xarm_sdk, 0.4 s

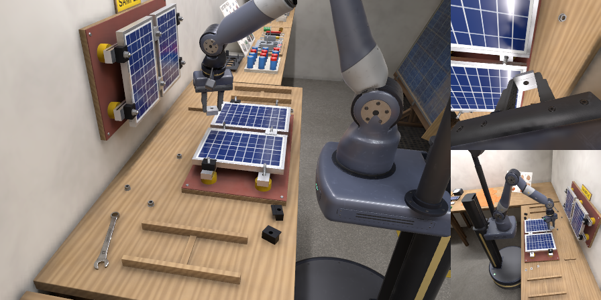R 510 -125 137, 10 -19 -98, 91 42 1, 36. Base. Camera 258 873 604, 17 -84 -52, -98 -21 1
arm.set_servo_cartesian([510.1, -125.4, 136.8, 179.6, 12.3, 114.8])
arm.set_gripper_position(275)
base.move(0.0, 0.0, 0.0)

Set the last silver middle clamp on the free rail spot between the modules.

arm.set_servo_cartesian([472.5, -116.7, 166.2, 179.9, 11.8, 92.1])
arm.set_gripper_position(219)
base.move(-0.1, 0.0, 0.0)
